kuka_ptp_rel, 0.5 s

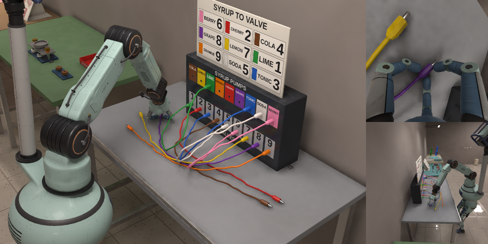R joints -24 47 96 -98 -12 134, 561 323 9, 35 42 -84, 93 -22 28, 29, tips 0 -22 132, 19 11 133, -20 12 132. Torso joints 305. Base. Camera -477 -1204 1101, 52 68 -52, 79 -61 0

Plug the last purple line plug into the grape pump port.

PTP_REL {A1 0.05, A2 0.22, A3 -0.07, A4 0.62, A5 -0.01, A6 -0.68}
GRIP(16.5)
SET_thumb({thumb_x 0.0, thumb_y 6.8, thumb_z -0.4})
SET_index({index_x -7.3, index_y -4.1, index_z 0.2})
SET_middle({middle_x 7.0, middle_y -3.7, middle_z -0.3})
